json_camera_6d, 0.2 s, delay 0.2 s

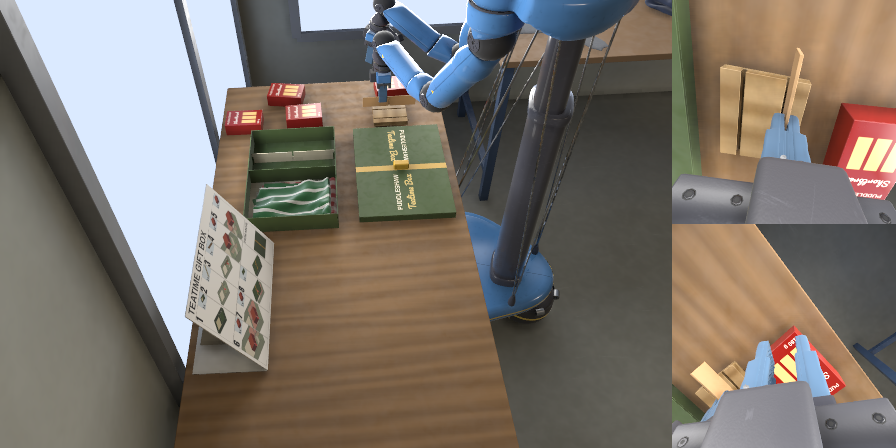R 129 -606 2215, -14 58 80, 45 -68 58, 24. L 166 -450 2174, 4 67 75, -3 -74 67, 2. Base. Camera 1397, -4 -66 -75
{"right": {"position": [0.129, -0.606, 2.215], "rotation": [-0.884, -0.439, 0.164, 0.446, -0.684, 0.577], "gripper": 0.024}, "left": {"position": [0.166, -0.450, 2.174], "rotation": [-0.999, 0.048, 0.009, -0.030, -0.745, 0.666], "gripper": 0.002}, "base": [0.000, 0.000, 0.000]}

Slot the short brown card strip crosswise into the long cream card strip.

{"right": {"position": [0.129, -0.606, 2.215], "rotation": [-0.884, -0.438, 0.161, 0.445, -0.684, 0.578], "gripper": 0.024}, "left": {"position": [0.124, -0.460, 2.111], "rotation": [-0.971, 0.202, -0.127, -0.235, -0.714, 0.659], "gripper": 0.000}, "base": [0.000, 0.000, 0.000]}
